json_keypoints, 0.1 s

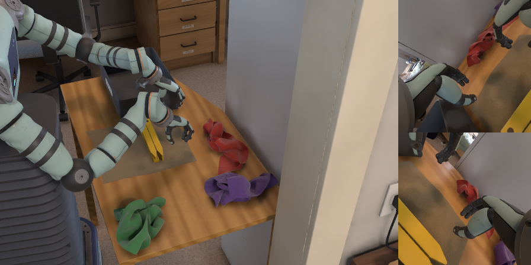R 553 -108 849, -1 0 -100, 96 27 -1, 29, tips 13 20 104, 18 60 105, 4 64 105. L 555 40 878, 0 0 -100, -100 9 0, 32, tips 13 -18 104, 18 -61 105, 3 -64 106. Base. Camera 367 -1332 1877, 16 76 -63, 98 -20 0
{"right": {"points": [554.1, -108.4, 968.5, 529.5, -115.0, 848.7, 577.1, -101.6, 848.4], "thumb": [13.0, 19.8, 104.0], "index": [17.8, 60.3, 104.9], "middle": [3.5, 63.5, 104.8]}, "left": {"points": [554.7, 40.1, 998.3, 529.0, 42.6, 878.3, 580.4, 37.9, 878.3], "thumb": [13.0, -18.1, 104.3], "index": [17.9, -60.8, 105.2], "middle": [3.5, -63.9, 105.6]}, "base": [0.0, 0.0, 0.000]}

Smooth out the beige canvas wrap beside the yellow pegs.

{"right": {"points": [570.2, -121.0, 964.8, 547.2, -128.5, 844.8, 593.5, -113.8, 844.8], "thumb": [13.0, 20.8, 104.0], "index": [17.8, 59.7, 105.1], "middle": [3.5, 63.5, 105.8]}, "left": {"points": [553.4, 37.2, 978.6, 530.1, 38.3, 858.6, 576.5, 36.5, 858.6], "thumb": [13.0, -22.1, 103.3], "index": [17.9, -57.8, 104.2], "middle": [3.5, -61.5, 105.3]}}
